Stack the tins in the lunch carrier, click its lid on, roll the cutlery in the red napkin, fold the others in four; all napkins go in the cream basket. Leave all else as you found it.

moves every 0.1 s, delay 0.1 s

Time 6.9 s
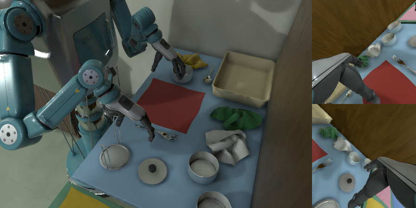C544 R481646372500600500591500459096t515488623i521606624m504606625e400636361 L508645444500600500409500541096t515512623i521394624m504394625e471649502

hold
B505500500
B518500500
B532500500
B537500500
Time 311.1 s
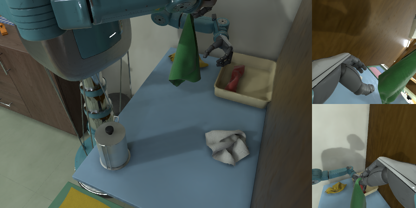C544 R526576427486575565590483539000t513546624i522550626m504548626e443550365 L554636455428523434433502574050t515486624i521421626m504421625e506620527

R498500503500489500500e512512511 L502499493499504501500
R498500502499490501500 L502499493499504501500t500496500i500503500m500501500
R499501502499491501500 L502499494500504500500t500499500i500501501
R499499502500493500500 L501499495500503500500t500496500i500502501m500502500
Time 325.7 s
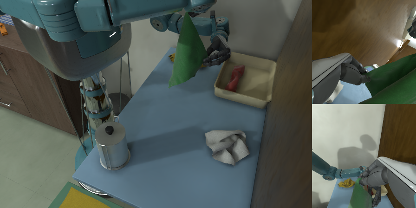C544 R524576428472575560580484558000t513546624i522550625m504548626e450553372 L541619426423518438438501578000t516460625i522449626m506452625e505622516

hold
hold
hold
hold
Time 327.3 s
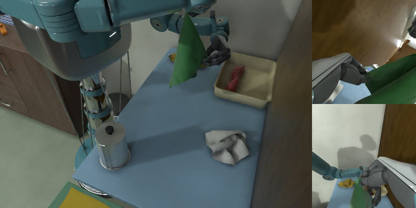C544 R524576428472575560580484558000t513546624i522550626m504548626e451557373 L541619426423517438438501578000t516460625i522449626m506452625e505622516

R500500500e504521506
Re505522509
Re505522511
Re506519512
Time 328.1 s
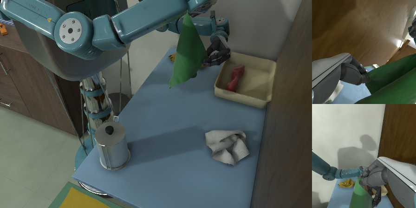C544 R524576428472575560580484558000t513546624i522550625m504548626e454572381 L541619426423518438438501578000t516460625i522449626m506452625e505622516

Re508512521
Re507509518
hold
hold
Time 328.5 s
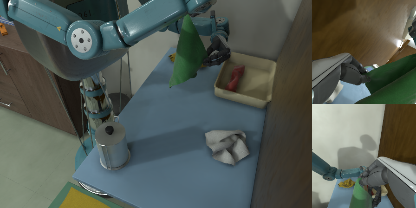C544 R524576428472575560580484558000t513546624i522550625m504548626e457578389 L541619426423517438438501578000t516460625i522449626m506452625e505622516

hold
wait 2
R500501499 L500500501
R499502498499502500500 L500499502501499498500
R499504497498504500500e494506492 L501499505503498497500
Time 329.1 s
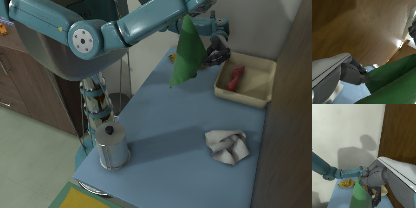C544 R524576428472575560580484558000t513546624i522550626m504548626e457578389 L541619427423518438438501578000t516460625i522449626m506452625e505622517

R499505497498506499500e491508488 L501498507504498495500
R498507495498508498500e488511485 L501498510504497494500
R497509493497509498500e485513483 L501498512505495492500
R497511492496510498500e483512481 L501497514507494491500
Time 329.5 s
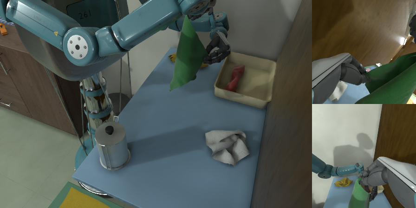C544 R524579426480578560585484550000t513546624i522550626m504548626e452583383 L541618430428527436434502575000t516460625i522449626m506452625e504622523

R497511493496512498500e482511480 L501497514507494491500
R497511492496512498500e481512483 L502497515507494491500
R497512492496512498500e482510484 L502497515508495490500
R497512492496512497500e481507483 L502496515508495490500
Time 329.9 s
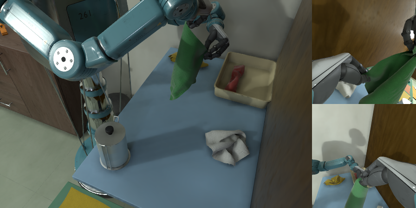C544 R523584422492582557592484536000t513546624i522550626m504548626e444587375 L542618436439544434428504569000t516460625i522449626m506452625e503621531

R497512492496512498500e482507485 L501497514507494490500
R497512492495512498500 L501497514507494490500
R497513493495512498500 L501497513508494491500
R498512494495512499500 L500496512508495491500
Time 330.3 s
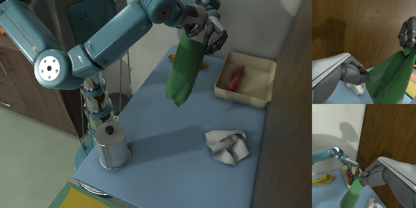C544 R523589419503585552596483522000t513546624i522550626m504548626e439590371 L543617442451558435424507564000t516460625i522449626m506452625e502619537

R498513494495511500500 L499495510509495491500
R499514494494511500500 L498495509509495491500
R499514495494511501500 L498495509509496491500
R499514495494511501500 L497495508510496492500
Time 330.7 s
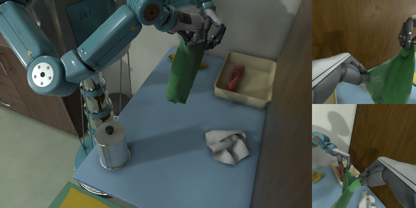C544 R522594416513589544598483506000t513546624i522550626m504548626e434593369 L544616446464572440420510559000t516460625i522449626m506452625e503617542

R499514495494511501500 L497494508510495492500
R499514495494511501500 L497494507510495492500
R499514496494511501500 L498494507510496491500
R499514496494511501500 L498494507510496491500
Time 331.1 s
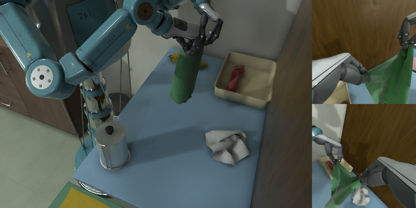C544 R522601414518593532598484489000t513546624i522550626m504548626e433596370 L543614451480585451417512554000t516460625i522449626m506452624e506613544

R499514496494510501500 L497495507510495492500
R499513496494510501500 L497495507509496493500
R499513496494509501500 L498495506508496493500
R499510497495507500500 L498497505507497494500
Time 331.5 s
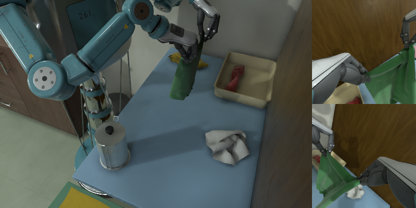C544 R522607411521595521596484476000t513546624i522550626m504548626e433598371 L542612454493592462415514551000t516460625i522449626m506452624e510611544

R500508498497506500500 L498498503505498495500
R500505498498504501500 L499498502504499497500
R500504499498502501500 L499498502502499498500
R500502500499501500500 L500499501501499499500
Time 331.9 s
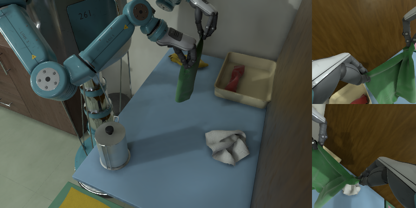C544 R521610410522596515594484470000t513546624i522550626m504548626e433599372 L542611456500595469414516549000t516460625i522449626m506453624e511610543

hold
hold
hold
hold
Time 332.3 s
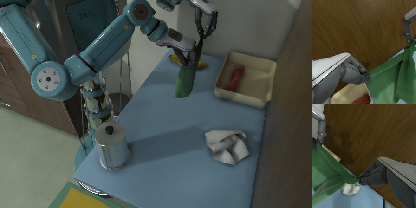C544 R521611410522596515594483469000t513546624i522550626m504548626e433599372 L542611456501595469414516549000t516460625i522449626m506453624e512610543

hold
hold
hold
hold
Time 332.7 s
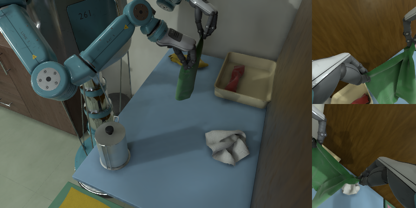C544 R521611410522596515594483469000t513546624i522550626m504548626e433599372 L542611456501595469414516549000t516460625i522449626m506453624e512610543

hold
hold
hold
hold
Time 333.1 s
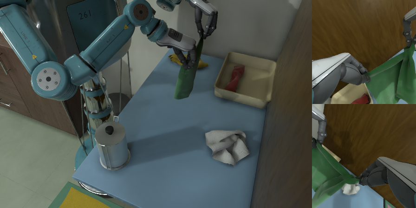C544 R521611410522596515594483469000t513546624i522550626m504548626e433599372 L542611456501595469414516549000t516460625i522449626m506453624e512610543

hold
hold
hold
hold
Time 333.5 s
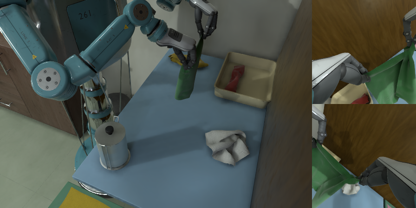C544 R521611410522596515594483469000t513546624i522550626m504548626e433599372 L542611456501595469414516549000t516460625i522449626m506453624e512610543

hold
hold
hold
hold
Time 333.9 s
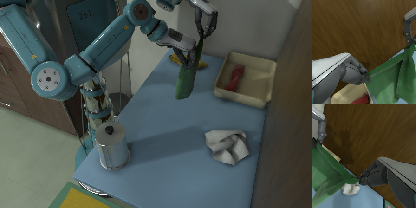C544 R521611410522596515594483469000t513546624i522550626m504548626e433599372 L542611456501595469414516549000t516460625i522449626m506453624e512610543

hold
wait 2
R500500498 L501500502
R499500497 L502500504
R498499496 L503500506
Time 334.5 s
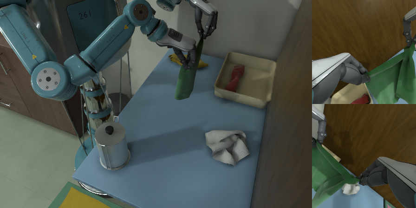C544 R521611410522596515594483469000t513546624i522550626m504548626e433599372 L542611456501595469414516549000t516460625i522449626m506453624e512610543

R497499495 L503500507
R498500496 L503500507
R499501497 L502500505
R499500498
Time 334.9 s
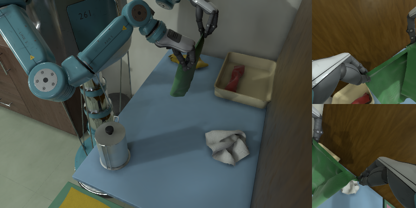C544 R521611408522596515594483469000t513546624i522550626m504548626e431599371 L543611459501595469414516549000t516460625i522449626m506453624e510609546

L501500501
R500500499
hold
hold
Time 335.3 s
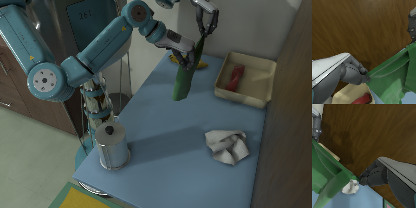C544 R520611408522596515594483469000t513546624i523550626m504548626e431599371 L544611459501595469414516549000t516460625i522449626m506453624e510609547

hold
hold
hold
hold
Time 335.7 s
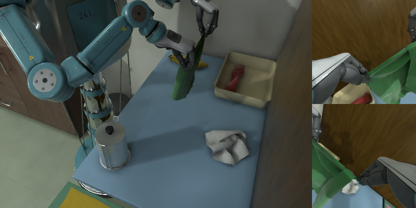C544 R520611408522596515594483469000t513546624i523550626m504548626e431599371 L544611459501595469414516549000t516460625i522449626m506453624e510609547

hold
hold
hold
hold
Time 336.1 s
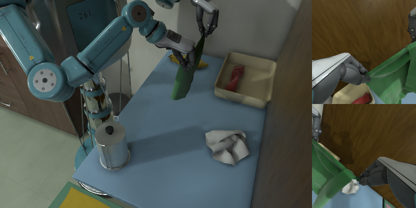C544 R520611408522596515594483469000t513546624i523550626m504548626e431599371 L544611459501595469414516549000t516460625i522449626m506453624e510609547

hold
hold
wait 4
R500500500500499499500
R500500501499497498500
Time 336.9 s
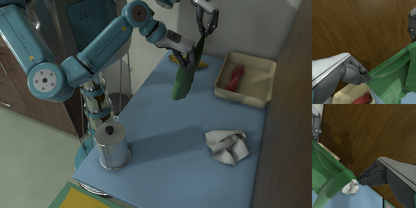C544 R521611408523596515594483470000t513546624i522550626m504548626e431599371 L544611459501595469414516549000t516460625i522449626m506453624e510609547

R500500501498495496500
R500500502498492494500
R500501503498490492500
R500501503497489491500
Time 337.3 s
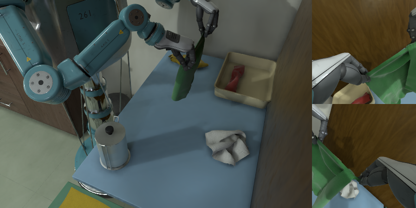C544 R521611409528595515595476479000t513546624i522550626m504548626e429600370 L544611459501595469414516549000t516460625i522449626m506453624e510609547

R500500503497488491500
R500500504497488491500
R500501503498488491500
R500501502499488491500
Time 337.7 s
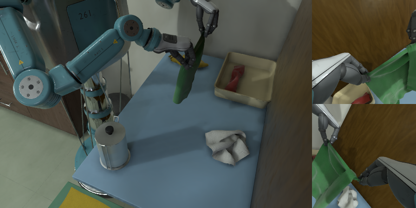C544 R521611410538591516593463496000t513546624i522550626m504548626e423602367 L544611459501595469414516549000t516460625i522449626m506453624e510609547

R500501501500488491500
R500501500501488491500
R499501500503488491500
R499501499503488491500
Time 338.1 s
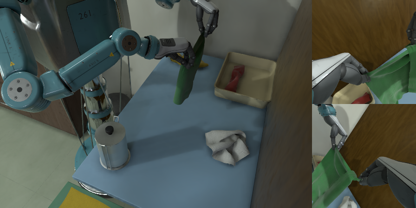C544 R521611411547585525585449514000t513546624i522549625m504548626e416601363 L544611460501595469414516549000t516460625i522449626m506453624e510609547

R499501499503488491500
R500501499503488491500e495479484
R500500500503490492500
R499500500502492494500
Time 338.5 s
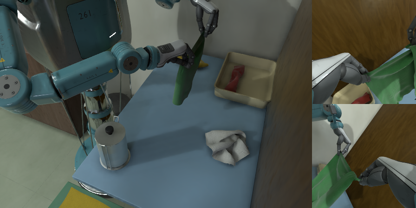C544 R521611411552578536575439524000t513546624i522549625m504548626e414596359 L544611459501595469414516549000t516460625i522449626m506453624e510609547

R499500501502492495500e504477489
R501501498501494495500
R502501497502493494500
R500501500503490493500e496538521
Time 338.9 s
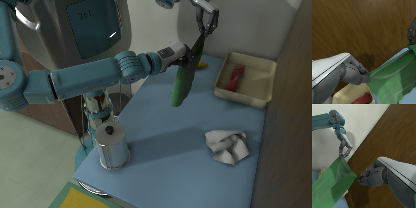C544 R522611411554572544567432531000t513546624i522549625m504548626e414592357 L544611459501595469414516549000t516460625i522449626m506453624e510609547

R498500500503490492500
R499499499502491492500
R500500499501493495500
R500500500501496497500
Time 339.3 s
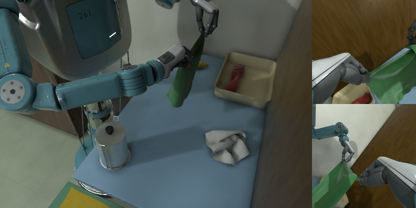C544 R522611411554565553556425535000t513546624i522549625m504548626e413602363 L544611459501595469414516549000t516460625i522449626m506453624e510609547

R500500500501498498500
R500500500500499499500
R500500500
hold
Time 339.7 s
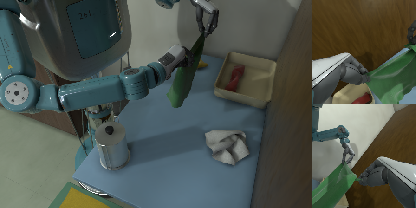C544 R522611411554564555553423537000t513546624i522549625m504548626e414604365 L544611459501595469414516549000t516460625i522449626m506453624e510609547

hold
hold
hold
hold
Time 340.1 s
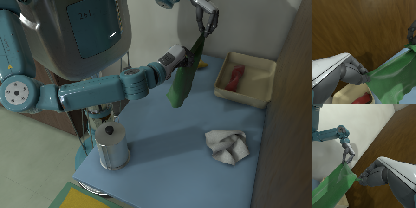C544 R522611411554564555553424537000t513546624i522549625m504548626e414604365 L544611459501595469414516549000t516460625i522449626m506453624e510609547

hold
hold
hold
hold
hold
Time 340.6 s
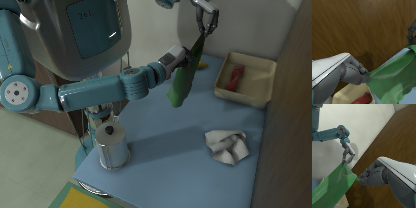C544 R522611411554564554553424537000t513546624i522549625m504548626e414604365 L544611459501595469414516549000t516460625i522449626m506453624e510609547

hold
hold
hold
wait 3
R500501500501500501500 L500499499499501500500
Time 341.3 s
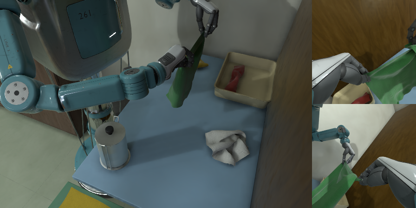C544 R522611411554564554553424537000t513546624i522549625m504548626e414604365 L544611459501595469414516549000t516460625i522449626m506453624e510609547

R501502500502502503500 L501497498
R502503499503504506500 L501494496499502499500
R502504499504505508500 L502491494499502499500
R502506499506506510500 L503488492498503499500
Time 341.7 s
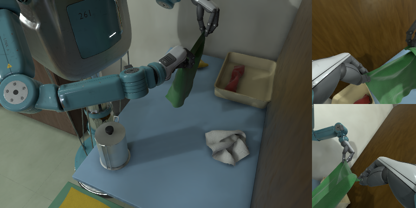C544 R522612411552566555561427531000t513546624i522549625m504548626e414603364 L544608458501595468416518550000t516460625i522449626m506453624e512608545

R503507499507507511500 L503487491498503499500
R503508499507507512500 L503486490497503499500
R504508499507508513500 L503486490497504499500
R504507499507508513500 L503486490497504499500
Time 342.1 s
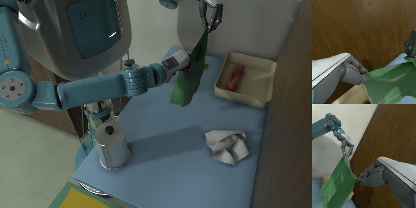C544 R523616411546569556575436516000t513546624i522549625m504548626e415597360 L546602454501593464418521554000t516460625i522449626m506453624e516607542

R503507498507508512500 L503486490498503499500
R503508498507507512500 L503486490498503499500
R504508498507507512500 L502487490497504498500
R504507498508507512500 L502487491497503498500
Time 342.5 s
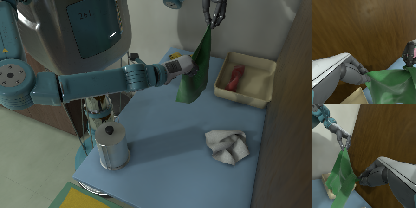C544 R524619410541570559585448503000t513546624i522549625m504547626e418588356 L547597450500592462421524557000t516460625i522449626m506452624e519606538

R504507498509506511500 L502488491498503499500
R505507499511505509500 L502488489498503499500
R505507500513504507500 L501489488497503499500
R506506500514504506500 L500490488497503499500
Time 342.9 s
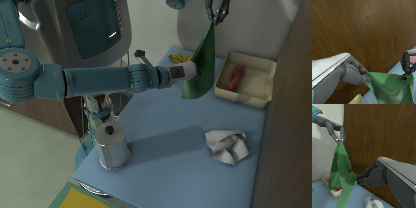C544 R526621410535567566592462489000t513546624i522549625m504547626e422581355 L547592445500591459424527559000t516460625i522449626m506452624e522604534

R506506500514503506500 L500491488498503499500
R506506500515503505500 L500491488498503499500
R506507500516503505500e499524513 L499491488498504499500
R506507501515503505500e501519513 L499490488498504499500
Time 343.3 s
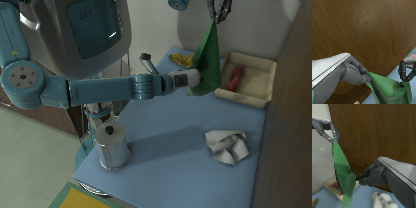C544 R529624410533554577594474478000t513546624i522549625m504547626e422592360 L547588440500590456427530562000t516460625i522449626m506452624e524603529

R506506500515503505500e502517513 L500490488497503499500
R506506501515503505500e502516514 L500491488497503499500
R505507501514502505500e503515513 L500492489498503499500
R505506501513502504500e503512512 L500491490498502499500
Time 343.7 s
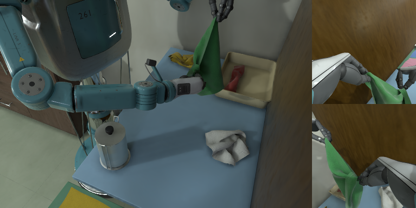C544 R531626411533538586594487470000t513546624i522549625m504547626e422599365 L547584435498588453431533564000t516460625i522449626m506452624e526602525

R505505501512502504500 L500493491498502500500
R503504500508502503500 L500494493
R502502500505501502500 L500497496499501499500
L500498498
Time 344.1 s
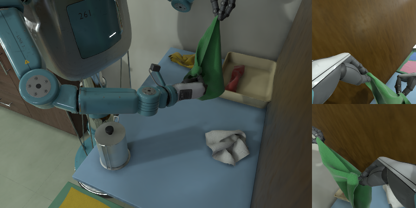C544 R533627411533526591594497466000t513546624i522549625m504547626e424604370 L547581431498587451433535565000t516460625i522449626m506452624e528601520

hold
hold
hold
hold
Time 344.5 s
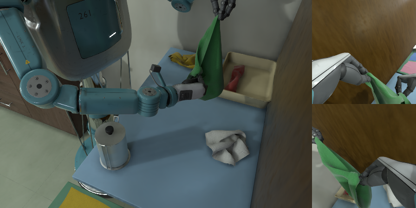C544 R533627411533526591594497466000t513546624i522549625m504547626e424604370 L547581431498587451433536565000t516460625i522449626m506452624e528601520

hold
hold
Rt505522491i497485493m501494496
Rt503503498i499502500m500509501
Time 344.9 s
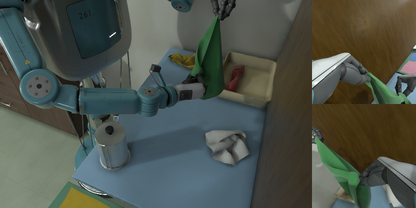C544 R533627411533526591594497466000t513546624i522549625m504548626e424604370 L547581431498587451433536565000t516460625i522449626m506452624e528601520

Rt502481500i500519501m500517500
Rt503476501i500524501m500523500
Rt504473501i499525500m500516500
Rt501482500i499514499m500513500
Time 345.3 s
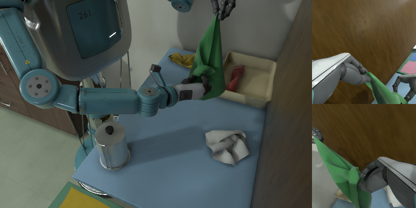C544 R533627411533526591594497466022t515530625i522567626m504567626e424604370 L547581431498587451433536565000t516460625i522449626m506452624e528601520

Rt500492499i499505499m500506499
hold
Ri500499500
hold
